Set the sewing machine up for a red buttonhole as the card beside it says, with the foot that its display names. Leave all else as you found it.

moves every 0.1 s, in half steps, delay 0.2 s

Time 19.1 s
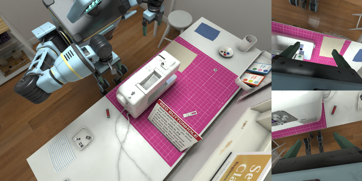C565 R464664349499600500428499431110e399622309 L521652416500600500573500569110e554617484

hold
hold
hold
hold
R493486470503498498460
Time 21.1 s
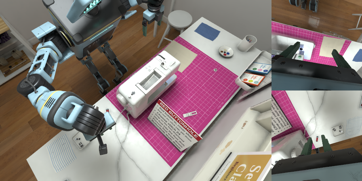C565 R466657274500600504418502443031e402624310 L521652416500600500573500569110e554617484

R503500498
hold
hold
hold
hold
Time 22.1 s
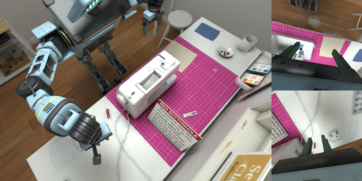C565 R462662266501600495415498447031e398626308 L521652416499600500573501569110e554617484

R417572440469512486500e391536503
R415570439469512486500
R414570440467514487500
R414570440467514487500
R414570440467512487500
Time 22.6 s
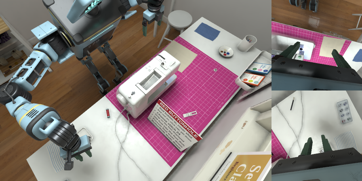C565 R438683247512592463409496459031e367637307 L521652416500600500573500569110e554617484

R413568438467512487500
R414566440470512487500
R412568441469512486500
R417564445469512489500
R434550457476510491500
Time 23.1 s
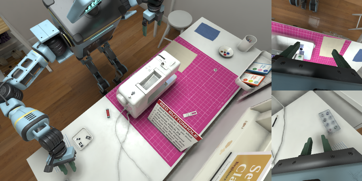C565 R417700233516578439404497471031e347647314 L521652416500600500573500569110e554617484

R455532471484506492500
R480514487492502496500
R494504495
hold
hold
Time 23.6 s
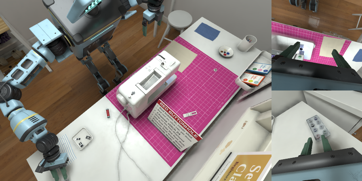C565 R402711223517563424403500478031e342651317 L521652416500600500573500569110e554617484

hold
R503508490500500500497
R504516479
R507524470e531502484
R506528465
R507524472
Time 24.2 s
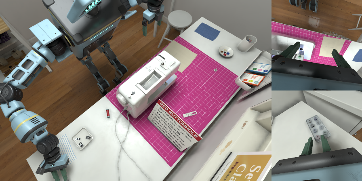C565 R402712221517563424402500478028e344652316 L521652416500600500573500569110e554617484

R502526483
R501516492
R499510496
hold
hold
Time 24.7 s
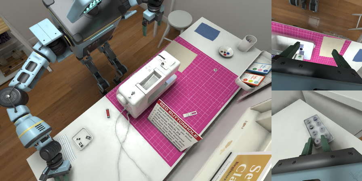C565 R404719214517563424402500478028e351654312 L521652416500600500573500569110e554617484

R500500500500500500497
hold
R500500500500500500497
hold
R500500500498500501497
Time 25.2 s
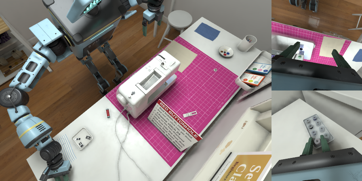C565 R404720214517563424402500478025e351654312 L521652416500600500573500569110e554617484

hold
R500500500500500500497
hold
hold
hold
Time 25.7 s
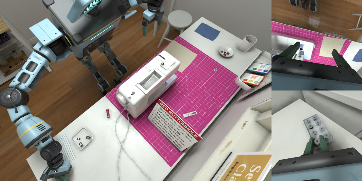C565 R404720214517563424402500478020e351654312 L521652416500600500573500569110e554617484

R502480503 L519510498506512495460
R505462514501502502500 L540522497513524490500
R518458549508504507500 L556532495517534487500
R535460589514504515500 L568536493521540484500
R544462610516506518500 L572536493521542484500
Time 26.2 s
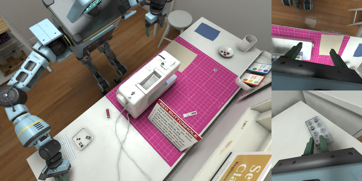C565 R404715216515564425402499479020e350653313 L527655416505600506580493559087e555618482

R543466616516506518500 L572536493521542484500e501504482
R543468618516506518500 L571536491522542483500e498492484
R544468620517504515500 L573536490522542483500e499498483
R544470620515502513500e516482491 L574536489521542481500e501502484
R544470620514502512500 L573536490521542481500e499496488
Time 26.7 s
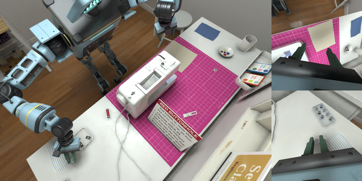C565 R414706243503574433402487482020e345648315 L544664414522596519593474525070e556621477

R544470620514502512500 L573534490522542483500e499496488
R547472620514500509500 L573534487521542484500e502506493
R548474619513498507500 L573536487519544483500e503512490
R548474619510498507500 L573536487521544481500
R550476621509496506500 L572534485519542483500
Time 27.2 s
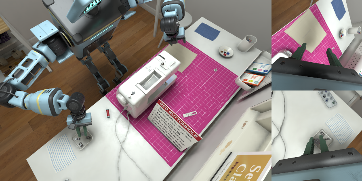C565 R425697275494582442404479481020e352644312 L564674411545586525589459481070e556621473

R554476620510496503500 L572534483521542484500
R557478617508494501500e591478481 L573534484521544484500
R561480617507492500500e604454488 L572536483521544481500e504512505
R566484616506492498500e616426500 L571536484519542483500e505522506
R567484615505492496500e624420514 L569534482521542484500
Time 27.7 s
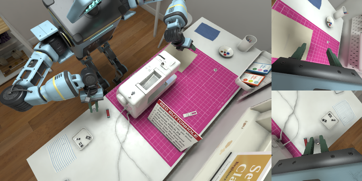C565 R440690310494586449406477474020e371640306 L586685407568571517563455437070e557626472

R572488611502490496500e626442520 L571536484521544484500
R578492609500488493500e631480526 L571534481519544483500e509530516
R583496602500486490500e628500533 L569536482519544483500e506540518
R590498598499484488500 L569536482521544484500e506538518
R596502590495484486500 L569534482521542484500
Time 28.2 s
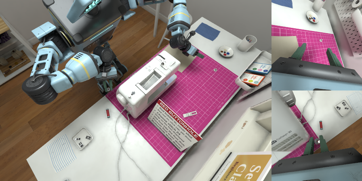C565 R459686340502586449408482465020e404625310 L605694402582558500525464410070e559632474

R603506585491482484500 L568536481519544483500e502540516
R610508575488480481500 L567534479519544483500e503538513
R615514568487478480500 L567536482521544484500e502536509
R618520556486478478500 L565536480521544484500e500538507
R621524543485478477500 L564534481518540484500
